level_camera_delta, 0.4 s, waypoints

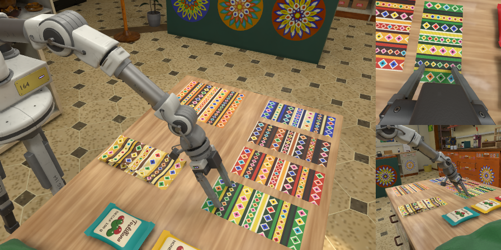R 99 632 486, 45 86 -23, -46 0 -89, 70. Camera 1368, 0 63 78, 100 0 0

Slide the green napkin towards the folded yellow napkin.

R414497548500502501500
